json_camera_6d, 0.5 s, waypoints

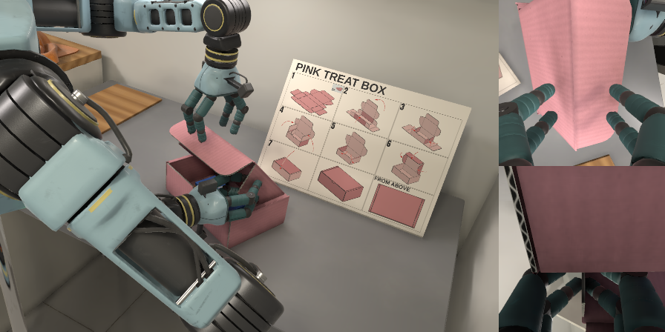R 6 47 887, 81 -22 54, -56 -55 62, 0, tips 18 -5 131, 19 8 131, -19 8 130, -19 -6 130. L -72 -76 903, -14 84 52, -77 24 -59, 60, tips 19 38 131, 19 -38 131, -19 -38 131, -19 38 131. Base. Camera 633, 11 -83 -54
{"right": {"position": [0.006, 0.047, 0.887], "rotation": [-0.154, 0.807, 0.570, -0.562, -0.546, 0.621], "gripper": 0.000, "thumb": [0.018, -0.005, 0.131], "index": [0.019, 0.008, 0.131], "middle": [-0.019, 0.008, 0.130], "ring": [-0.019, -0.006, 0.130]}, "left": {"position": [-0.072, -0.076, 0.903], "rotation": [0.623, 0.484, -0.614, -0.770, 0.238, -0.592], "gripper": 0.060, "thumb": [0.019, 0.038, 0.131], "index": [0.019, -0.038, 0.131], "middle": [-0.019, -0.038, 0.131], "ring": [-0.019, 0.038, 0.131]}, "base": [0.000, 0.000, 0.000]}

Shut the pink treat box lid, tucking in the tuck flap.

{"right": {"position": [-0.004, 0.051, 0.879], "rotation": [-0.148, 0.805, 0.574, -0.570, -0.544, 0.616], "gripper": 0.004, "thumb": [0.018, -0.010, 0.131], "index": [0.019, 0.013, 0.131], "middle": [-0.019, 0.013, 0.130], "ring": [-0.019, -0.010, 0.130]}, "left": {"position": [-0.071, -0.060, 0.916], "rotation": [0.630, 0.481, -0.610, -0.746, 0.156, -0.647], "gripper": 0.060, "thumb": [0.019, 0.038, 0.131], "index": [0.019, -0.037, 0.131], "middle": [-0.019, -0.038, 0.131], "ring": [-0.019, 0.038, 0.131]}, "base": [0.000, 0.000, 0.000]}
